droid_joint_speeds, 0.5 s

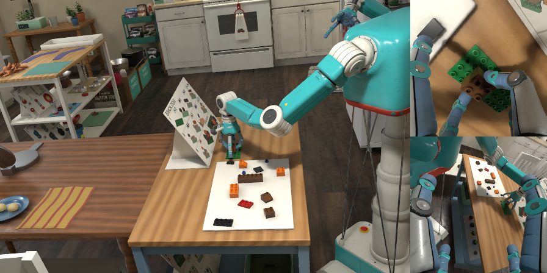R joints 56 45 -28 117 119 -73 75, 326 -53 418, -31 82 -48, 94 20 -27, 126, tips 0 -73 123, 72 0 123, 0 72 123, -72 0 123. L joints 24 43 -10 75 -136 95 51, 460 486 40, 0 2 -100, 68 73 1, 25, tips 0 18 123, 76 0 122, 0 -21 123, -75 0 122. Torso joints 526. Base. Camera -861 1404 912, 77 -46 -45, -57 -81 -14

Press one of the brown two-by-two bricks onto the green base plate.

[0.00, 0.00, 0.00, 0.00, 0.00, 0.00, 0.00, 0.00, 0.000, 0.000, 0.000, 0.000, 0.000, 0.000, 0.000, 0.000, 0.000, 0.000, 0.000, 0.000, -0.01, 0.00, 0.00, -0.02, 0.02, -0.02, -0.04, 0.92, 0.000, -0.018, -0.015, 0.000, 0.000, 0.000, 0.000, 0.023, -0.027, 0.000, 0.000, 0.000, 0.000, 0.000, 0.000, 0.000]
